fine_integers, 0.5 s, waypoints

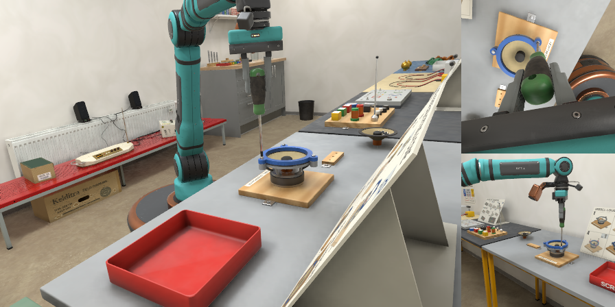R 776 -169 259, 0 -1 -100, -61 -80 0, 32. Camera 1368 -647 346, -80 53 -30, 57 82 -8
77597,-16913,25925,29732,-10025,77,3246

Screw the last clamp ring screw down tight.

77652,-16881,25558,19081,-24977,15,2243
